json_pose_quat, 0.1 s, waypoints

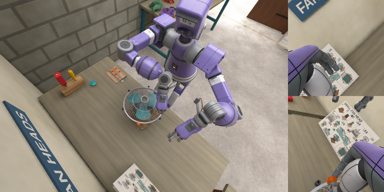R 390 164 261, 1 2 -100, 79 61 2, 3, tips 16 34 124, 16 58 125, 6 45 63, -10 43 56. L 478 320 359, 10 -3 -99, -96 25 -10, 64, tips 15 -7 124, 24 -86 125, 7 -87 125, -10 -40 66. Base. Camera 760 291 1040, -41 -30 -86, -70 71 8
{"right": {"position": [0.390, 0.164, 0.261], "rotation": [0.001, -0.441, -0.897, -0.009], "gripper": 0.003, "thumb": [0.016, 0.034, 0.124], "index": [0.016, 0.058, 0.125], "middle": [0.006, 0.045, 0.063], "ring": [-0.010, 0.043, 0.056]}, "left": {"position": [0.478, 0.320, 0.359], "rotation": [0.031, -0.610, 0.790, -0.042], "gripper": 0.064, "thumb": [0.015, -0.007, 0.124], "index": [0.024, -0.086, 0.125], "middle": [0.007, -0.087, 0.125], "ring": [-0.010, -0.040, 0.066]}, "base": [0.000, 0.000, 0.000]}

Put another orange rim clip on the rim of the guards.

{"right": {"position": [0.397, 0.182, 0.217], "rotation": [0.000, -0.529, -0.849, -0.010], "gripper": 0.000, "thumb": [0.016, 0.040, 0.122], "index": [0.017, 0.052, 0.123]}, "left": {"position": [0.478, 0.320, 0.360], "rotation": [0.033, -0.605, 0.795, -0.043], "gripper": 0.065, "index": [0.024, -0.085, 0.125]}, "base": [0.000, 0.001, -0.001]}
